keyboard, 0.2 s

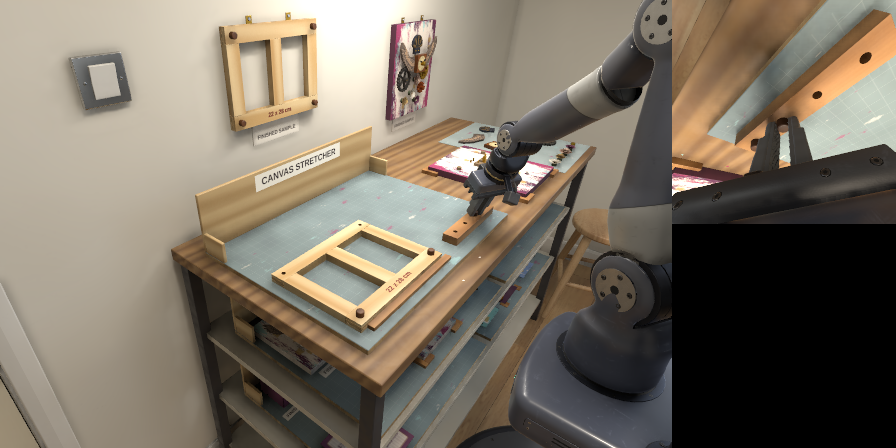R 338 486 907, -13 92 37, -94 0 -35, 13. Base. Camera 535, 0 50 86, 100 -1 0

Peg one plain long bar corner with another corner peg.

> r10 x6
